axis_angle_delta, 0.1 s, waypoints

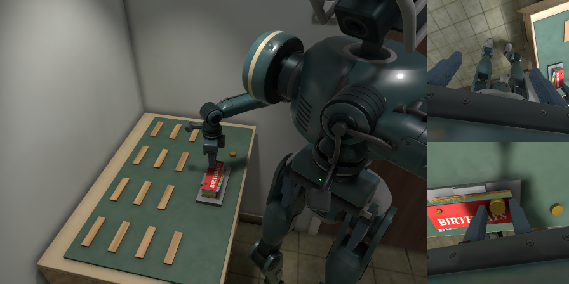R 94 -398 86, 0 1 -100, -79 -62 0, 35. L 339 98 438, 0 0 -100, 0 -100 0, 110. Base. Camera 678 199 862, -54 -55 -64, -70 71 -2

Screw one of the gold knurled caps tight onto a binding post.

right position: 0.0 0.0 -0.1; rotation: 0.00 0.00 1.00 22.5; gripper: 1.4
left position: 0.0 0.0 -0.1
base: 0.0 0.0 0.0
